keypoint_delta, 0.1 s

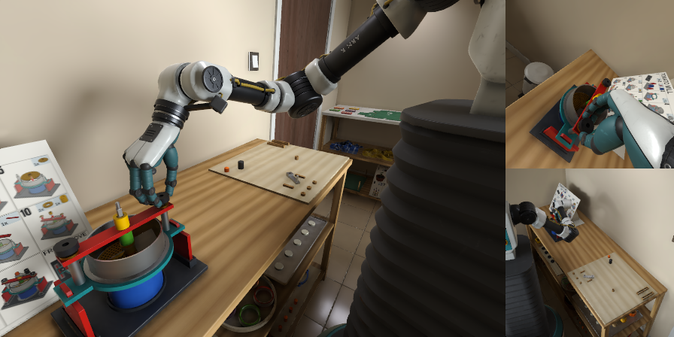R -174 244 405, 0 100 1, -46 1 -89, 21, tips 15 27 124, 24 64 125, 7 64 125, -10 41 57, -22 42 51. Base. Camera 425, 1 41 91, 100 -2 0

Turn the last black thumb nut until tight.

R500500499501500480498499519t502515496i499492498m500492497r499501499l500500500 B500500500
